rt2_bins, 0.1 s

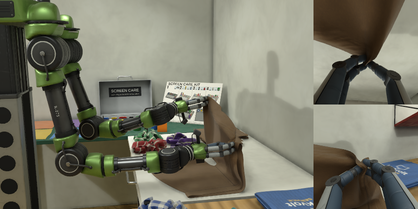R 710 -261 955, 96 -24 14, -24 -97 0, 0, tips 0 -14 143, 12 1 147, -12 1 145. L 708 85 1075, 98 1 21, -1 100 0, 0, tips 0 7 145, 12 -6 145, -12 -3 147. Base. Camera 288 -1420 1326, 13 98 -17, 99 -13 -2

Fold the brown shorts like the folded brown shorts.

0 128 128 128 128 128 128 255 128 128 128 128 128 128 128 128 128 128 128 128 128 128 128 254 128 128 128 128 128 128 128 128 128 128 128 128
